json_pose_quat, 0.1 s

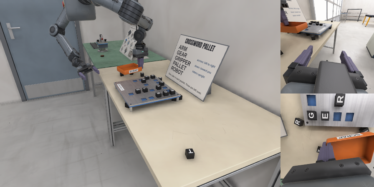R 324 -293 943, 0 0 -100, -98 -22 0, 2. L 1 -183 894, 34 -92 -18, -93 -31 -18, 94. Base. Camera -97 -1391 1324, 31 84 -45, 93 -36 -2
{"right": {"position": [0.324, -0.293, 0.943], "rotation": [0.002, -0.780, 0.625, -0.002], "gripper": 0.002}, "left": {"position": [0.001, -0.183, 0.894], "rotation": [0.318, 0.587, -0.493, 0.558], "gripper": 0.094}, "base": [0.000, 0.000, 0.000]}

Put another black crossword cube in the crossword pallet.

{"right": {"position": [0.324, -0.293, 0.924], "rotation": [0.002, -0.780, 0.625, -0.001], "gripper": 0.000}}
